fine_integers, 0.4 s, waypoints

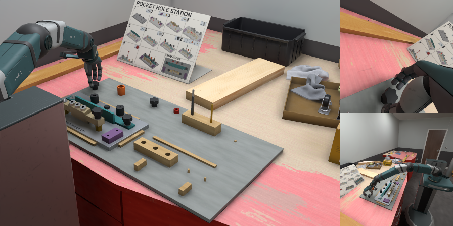R 435 -688 52, 0 0 -100, 46 -89 0, 45, tips 15 17 125, 24 77 125, 7 77 125. Base. Camera -736 309 779, 53 -68 -50, -78 -62 1
43510,-68792,5233,-30514,-7412,-33,4543,1522,1678,12453,2400,7721,12531,656,7721,12536,0,0,0

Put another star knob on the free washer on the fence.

43516,-68873,4316,-30513,-7456,-3,4555,1536,1653,12454,2398,7736,12532,651,7704,12531,-1,0,-2
